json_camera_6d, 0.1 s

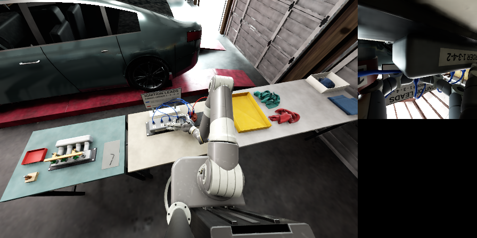R -14 -13 1002, -65 -52 56, -75 56 -35, 10, tips 0 -19 158, 30 122 159, 0 15 160, -30 125 156. Base. Camera 1653, 0 -54 -84
{"arm": {"position": [-0.014, -0.013, 1.002], "rotation": [0.133, 0.647, 0.751, -0.750, 0.561, -0.350], "gripper": 0.010, "thumb": [0.000, -0.019, 0.158], "index": [0.030, 0.122, 0.159], "middle": [0.000, 0.015, 0.160], "ring": [-0.030, 0.125, 0.156]}, "base": [0.000, 0.000, 0.000]}

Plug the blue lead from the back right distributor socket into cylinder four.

{"arm": {"position": [-0.013, -0.012, 1.002], "rotation": [0.132, 0.647, 0.751, -0.749, 0.562, -0.352], "gripper": 0.028, "thumb": [0.000, -0.027, 0.158], "index": [0.030, 0.125, 0.156], "middle": [0.000, 0.024, 0.160], "ring": [-0.030, 0.125, 0.157]}, "base": [0.000, 0.000, 0.000]}
